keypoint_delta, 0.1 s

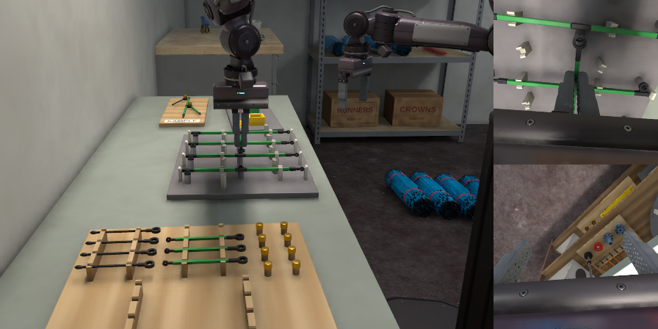R 295 331 1404, 0 100 0, -63 0 -78, 110. L -14 329 1037, 0 100 0, -100 0 -5, 4. Base. Camera 412, 0 35 94, 100 0 0

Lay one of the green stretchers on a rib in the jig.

R500500500500500500500500500 L509500563505501506495501493 B500500500
